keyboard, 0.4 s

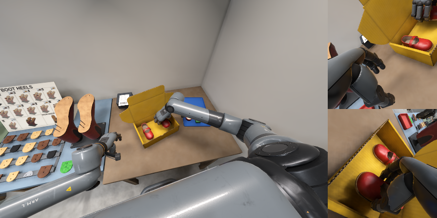R -1 650 412, 6 95 30, -89 19 -42, 46, tips 17 14 124, 26 76 125, 6 79 125, -15 74 121. L -249 576 203, -1 100 0, 9 0 -100, 62, tips 17 -8 123, 27 -86 124, 6 -86 125, -16 -87 121. Base. Head -17 52. Camera 714, 0 79 62, 100 0 0

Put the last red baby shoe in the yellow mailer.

R> f29 x15
